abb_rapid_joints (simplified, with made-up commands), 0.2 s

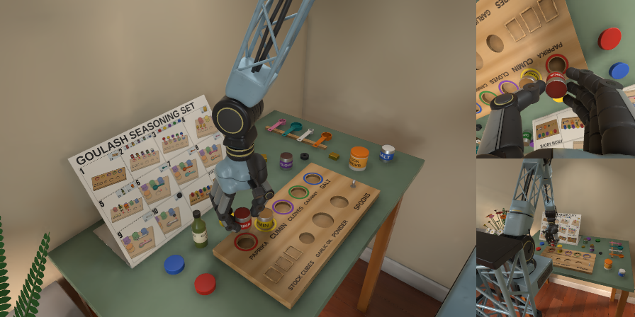R joints -4 36 9 120 -12 24 -42, 605 113 102, 1 0 -100, 42 91 1, 37, tips 0 -30 175, 30 27 178, 0 30 179, -30 27 178. Torso joints 645. Camera 166 518 686, 60 -55 -58, -70 -72 -5
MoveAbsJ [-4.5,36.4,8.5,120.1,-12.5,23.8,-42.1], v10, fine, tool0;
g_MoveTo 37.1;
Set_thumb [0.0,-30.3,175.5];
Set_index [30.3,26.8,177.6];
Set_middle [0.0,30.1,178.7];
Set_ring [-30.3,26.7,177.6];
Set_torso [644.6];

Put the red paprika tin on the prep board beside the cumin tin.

MoveAbsJ [-6.6,36.9,7.8,121.7,-12.7,22.0,-40.3], v150, fine, tool0;
g_MoveTo 22.1;
Set_thumb [0.0,-29.2,175.5];
Set_index [30.3,28.0,177.6];
Set_middle [0.0,24.3,177.8];
Set_ring [-30.3,28.0,177.6];
